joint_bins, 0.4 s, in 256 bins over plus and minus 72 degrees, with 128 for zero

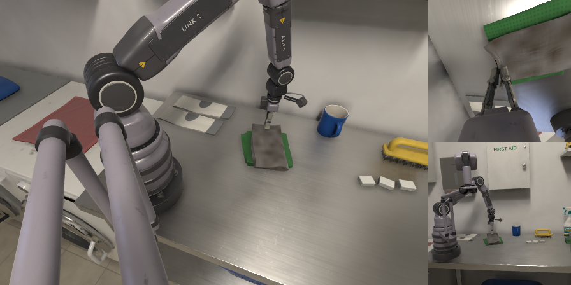R joints -3 55 107 13 17 21, 433 32 66, 3 7 -100, -51 -86 -7, 4. Camera 14 -426 569, 30 64 -71, 91 -42 0

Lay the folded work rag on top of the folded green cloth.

127 131 125 128 127 129 0
